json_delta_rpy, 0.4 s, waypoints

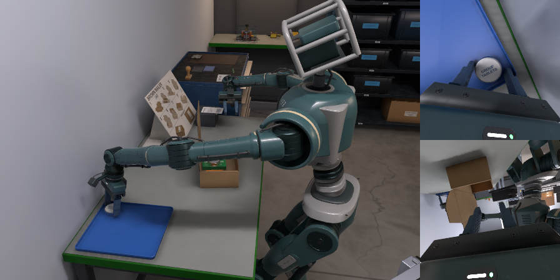R 470 -269 173, -45 81 -37, -87 -49 -1, 40. L 627 405 23, 9 18 -98, 91 -42 0, 66. Base. Camera -200 1126 863, 43 -77 -48, -87 -49 -1

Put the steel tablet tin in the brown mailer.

{"right": {"position": {"x": 0.0, "y": -0.1, "z": 0.0}}, "left": {"position": {"x": -0.2, "y": 0.1, "z": -3.9}, "rotation": {"roll": 0.0, "pitch": 0.0, "yaw": -0.3}, "grip": 0.55}}
